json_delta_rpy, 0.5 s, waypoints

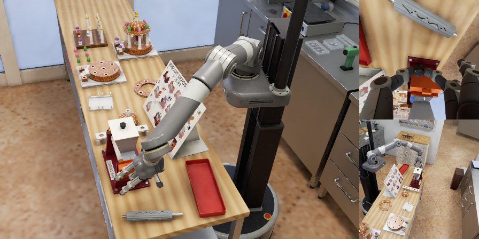R 556 459 139, 12 -35 -93, 95 32 0, 23, tips 0 -25 175, 30 101 174, 0 21 177, -30 101 174. Base. Camera 625 1538 1333, -14 -76 -64, -99 13 5

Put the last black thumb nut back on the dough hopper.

{"arm": {"position": {"x": 16.0, "y": -27.3, "z": 89.6}, "rotation": {"roll": -0.3, "pitch": -0.1, "yaw": 13.6}, "grip": 0.06, "thumb": {"thumb_x": 0.0, "thumb_y": 11.3, "thumb_z": -4.5}, "index": {"index_x": 0.0, "index_y": -6.1, "index_z": 3.0}, "middle": {"middle_x": 0.0, "middle_y": -18.2, "middle_z": -7.2}, "ring": {"ring_x": 0.0, "ring_y": -3.4, "ring_z": 1.7}}, "base": {"forward": -0.1, "left": 0.0, "turn_left": 0.0}}
